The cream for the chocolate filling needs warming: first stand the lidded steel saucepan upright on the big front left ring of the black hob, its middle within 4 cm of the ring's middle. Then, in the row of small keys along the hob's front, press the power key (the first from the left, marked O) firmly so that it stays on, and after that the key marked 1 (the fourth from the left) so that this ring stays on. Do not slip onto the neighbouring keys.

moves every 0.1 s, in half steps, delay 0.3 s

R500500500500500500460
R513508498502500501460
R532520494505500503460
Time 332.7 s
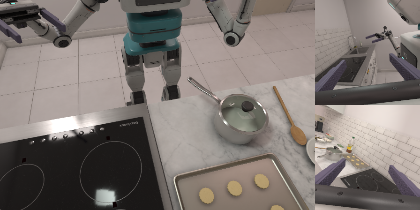C554 R416592382577507436439476424128e384651461 L541585440410507456456503590128e603655472

R557534488509502505460
R576546483512504507464
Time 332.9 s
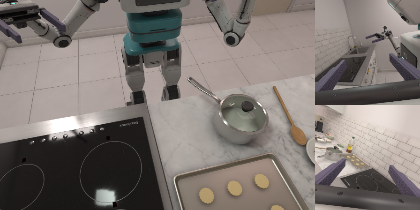C554 R416592382577507436439476424126e384651460 L541585440410507456456503590128e603655472

R588550484514504508500
R593548487514502508500
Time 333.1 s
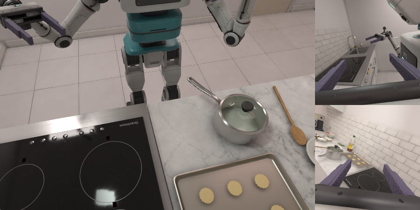C554 R421595381576510436439477424088e384651461 L541585440410507456456503590128e603655472

R597548487513502510500
R599546488514504511500
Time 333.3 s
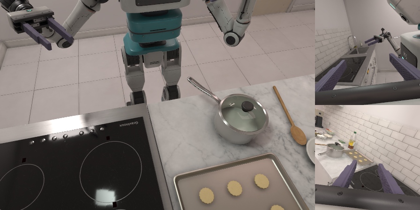C554 R430600379575515435439479424058e385653463 L541585440410507456456503590128e603655472

R601542489515504509500
R600540491514502508500
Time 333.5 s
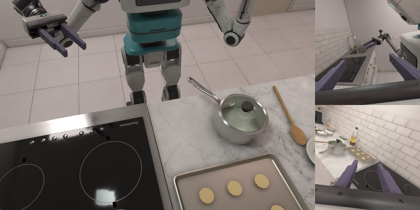C554 R440606378574521436439481423058e385653464 L541585440410507456456503590128e603655472

R600538491514502508500
R597534492514504508500e479440435
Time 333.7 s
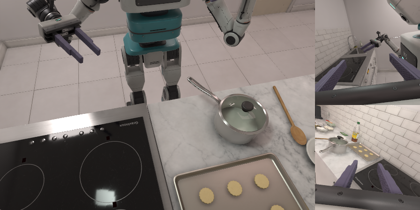C554 R451610376572528436438482423058e383651463 L541585440410507456456503590128e603655472

R591532493514504508500e493444420
R586530494512502507500e521470412
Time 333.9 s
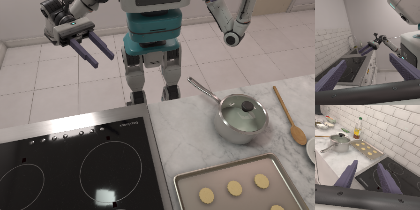C554 R462615375570533437438484423058e381647460 L541585440410507456456503590128e603655472

R584530493512502507500e557504404
R593528494514504508500e587522394
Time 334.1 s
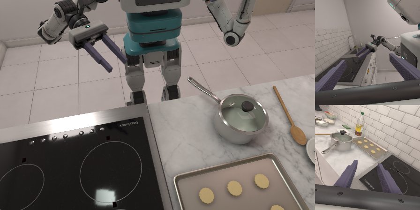C554 R473619375568539438438486423058e378640453 L541585440410507456456503590128e603655472

R600530494514504508500e608522397
R604528496513502510500
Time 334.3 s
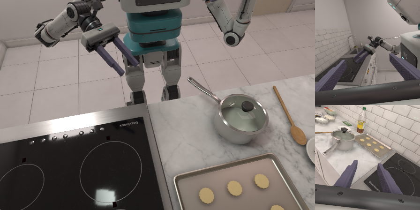C554 R482622374567543439437488423058e380636443 L541585440410507456456503590128e603655472

R604528499514502511500
R604528499515504509500
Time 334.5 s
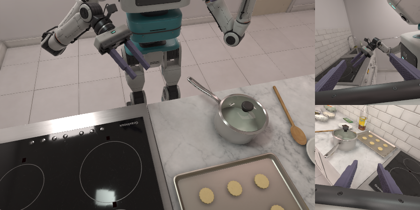C554 R489624373565547440437490423058e389639432 L541585440411507456456503590128e603655472

R604528499514504508500
R603526497514502508500
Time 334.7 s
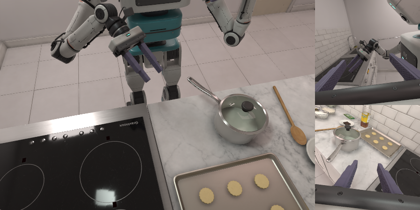C554 R504628373562554443436491423058e402641421 L541585440411507456456503590128e603655472

R603526497514502508500
R604526499514502508500
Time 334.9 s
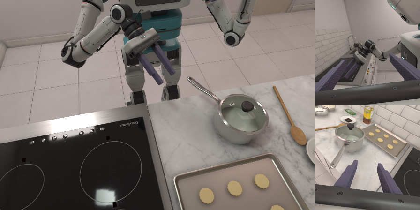C554 R515632373559559445435494424058e415641414 L541585440411507456456503590128e603655472

R602528499515504509500
R597526499514504508500
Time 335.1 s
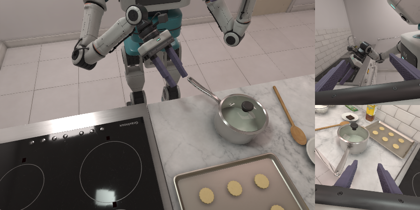C554 R526634372556564447435495424058e428639409 L541585440410507456456503590128e603655472

R593524498513502506500
R577520498511502505500
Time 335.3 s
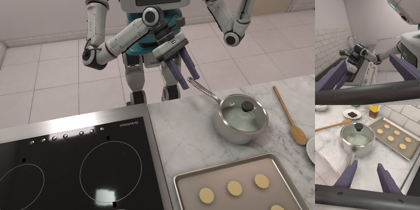C554 R538637372553569450434496425058e440637407 L541585440410507456456503590128e603655472

R555514499508502502500e555490510
R527508498504500500500
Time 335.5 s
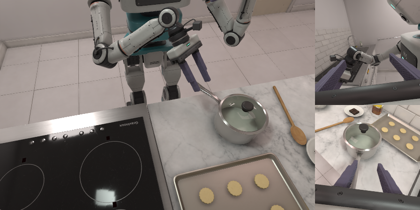C554 R548640372549573453433498426058e451634406 L541585440410507456456503590128e603655472

hold
hold
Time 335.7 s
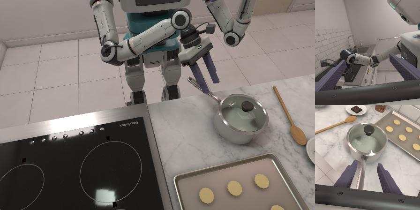C554 R556642372547576456432499426058e459631407 L541585440410507456456503590128e603655472

R500500500
R501502498
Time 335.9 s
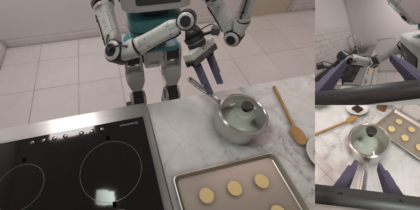C554 R558643372547577457432500426058e463631408 L541585440410507456456503590128e603655472

R504514498
R505528496500502500500
